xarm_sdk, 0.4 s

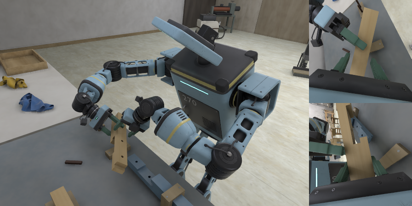R 503 -126 142, -43 74 -52, 49 -29 -82, 60. L 502 -77 172, 28 -57 -77, -70 43 -57, 62. Base. Camera 884 564 742, -57 -65 -50, -77 64 4
right.set_servo_cartesian([502.7, -126.2, 142.3, -122.5, -13.6, 38.9])
right.set_gripper_position(462)
left.set_servo_cartesian([502.0, -76.6, 171.8, -143.6, -16.1, -133.3])
left.set_gripper_position(479)
base.move(0.0, 0.0, 0.0)

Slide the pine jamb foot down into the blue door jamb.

right.set_servo_cartesian([502.9, -126.4, 143.0, -122.3, -13.8, 38.9])
right.set_gripper_position(387)
left.set_servo_cartesian([510.4, -97.8, 145.5, -143.4, -16.0, -133.3])
base.move(-0.1, 0.1, 0.0)
